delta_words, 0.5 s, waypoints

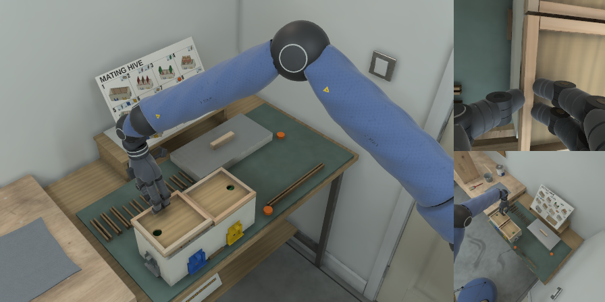R -219 1000 890, 16 97 -16, 67 -22 -71, 6, tips 0 -16 176, 15 12 178, -15 12 178. Base. Camera 1189, -1 66 75, 100 1 0

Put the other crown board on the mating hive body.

R right 2 down 6 tipaway 0 close 6t500520490i500482492m500482492 B500500500
